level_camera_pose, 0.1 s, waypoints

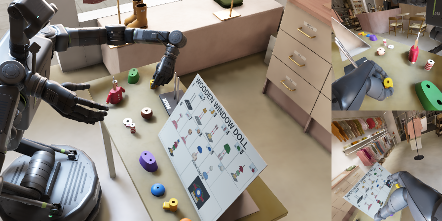R -196 630 700, 73 49 49, 55 3 -84, 96, tips 15 -12 123, 21 106 124, 4 106 125, -13 107 122, -28 104 102. L -47 951 1164, -48 88 1, 2 0 100, 13, tips 15 -26 125, 15 -65 126, 6 -43 74, -10 -40 66, -22 -39 60. Base. Camera 982, 1 70 72, 100 -1 0
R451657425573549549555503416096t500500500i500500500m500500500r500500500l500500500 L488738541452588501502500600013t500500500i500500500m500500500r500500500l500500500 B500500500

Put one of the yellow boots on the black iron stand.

R451657425573549549555502416096 L488738541452588501502500600000t501495499i501505498m500500499r500500499l501500499
